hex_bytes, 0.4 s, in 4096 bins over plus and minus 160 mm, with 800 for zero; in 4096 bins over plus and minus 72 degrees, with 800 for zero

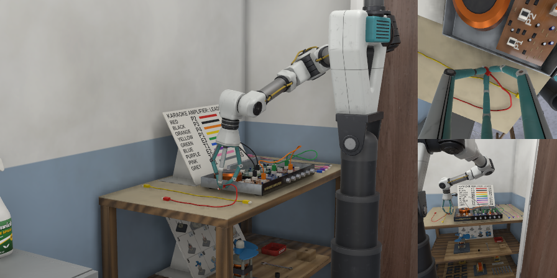R 45 467 2070, -12 99 9, 72 15 -68, 10, tips 0 -10 197, 11 5 199, -11 3 198. Base. Camera 1345, 0 15 99, 100 0 0

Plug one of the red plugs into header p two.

8676696E08F77D7786FF780080080080080080080C80F800800800800
